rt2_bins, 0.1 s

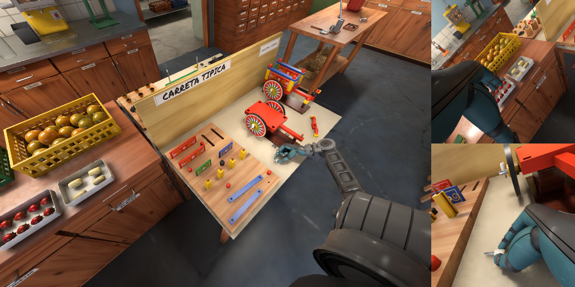R 252 -587 865, 22 74 -64, 94 -32 -5, 1, tips 15 36 124, 16 58 125, 6 44 66, -10 41 58. L 420 401 1341, 0 0 -100, -88 47 0, 96, tips 15 12 123, 21 -106 124, 4 -106 125, -13 -107 122. Base. Head -48 55. Camera 209 -54 1603, 39 -43 -81, -74 -67 0

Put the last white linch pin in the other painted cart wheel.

0 128 128 131 128 128 128 255 128 128 128 128 128 128 128 128 127 128 128 128 128 128 128 128 128 128 0 128 128 128 128 128 128 128 128 128 128 128 128 128 128 128 128 128
